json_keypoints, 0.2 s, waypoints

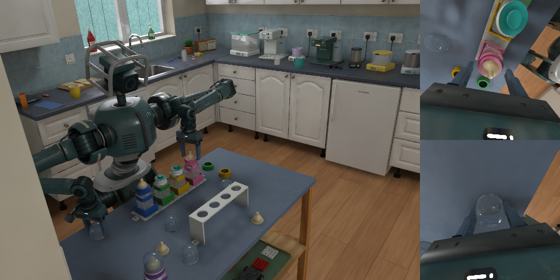R 241 -346 22, -3 9 -100, -93 -38 -1, 59. L 279 146 139, 0 0 -100, -98 -18 0, 70. Base. Camera 1285 -835 867, -61 67 -42, 76 65 -6
{"right": {"points": [244.6, -356.7, 141.1, 277.4, -331.2, 21.8, 204.4, -360.9, 21.4]}, "left": {"points": [278.7, 146.0, 259.1, 234.9, 138.0, 138.9, 323.3, 154.1, 139.3]}, "base": [0.0, 0.0, 0.000]}

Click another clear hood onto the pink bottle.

{"right": {"points": [244.6, -356.6, 139.8, 273.4, -332.9, 20.5, 208.6, -359.2, 20.2]}, "left": {"points": [279.0, 145.3, 288.5, 235.5, 136.9, 168.2, 323.6, 154.6, 168.7]}, "base": [-0.1, 0.0, 0.000]}
